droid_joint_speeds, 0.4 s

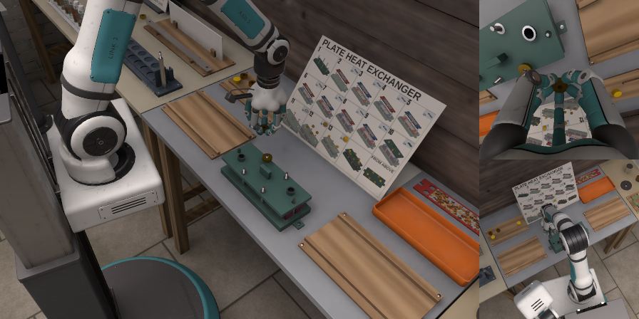R joints -7 18 121 1 41 -19, 500 59 127, 0 1 -100, 90 43 1, 22, tips 0 -17 147, 19 -6 146, 12 17 147, -11 15 147, -17 -5 146. Torso joints 667. Base. Camera 50 -701 886, 31 63 -71, 90 -43 2

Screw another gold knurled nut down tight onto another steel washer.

[0.48, -0.23, 0.34, 0.01, -0.11, -1.16, 0.95, 0.000, 0.000, 0.000, 0.000, 0.000, 0.000, 0.000, 0.000, 0.000, 0.000, 0.000, 0.000, 0.000, 0.000, 0.000, 0.000, 0.000, 0.000, 0.000]
